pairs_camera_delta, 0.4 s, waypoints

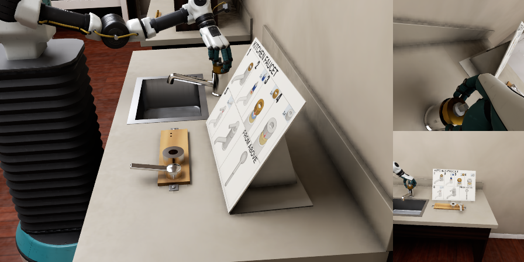R 83 -226 1381, 5 86 51, 50 42 -76, 48, tips 14 13 124, 24 75 125, 6 75 126, -9 40 58, -22 41 52. Base. Camera 608, -4 -86 -50

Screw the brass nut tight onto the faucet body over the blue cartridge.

position x=+0 y=-1 z=+2 rotation rx=-2.0 ry=-37.8 rz=-22.2 grip=+6 thumb thumb_x=+1 thumb_y=+0 thumb_z=+0 index index_x=+0 index_y=+6 index_z=+0 middle middle_x=+0 middle_y=+6 middle_z=+0 ring ring_x=-1 ring_y=+0 ring_z=+5 little little_x=+1 little_y=-3 little_z=+4 | base forward=+0 left=+0 turn_left=+0.0
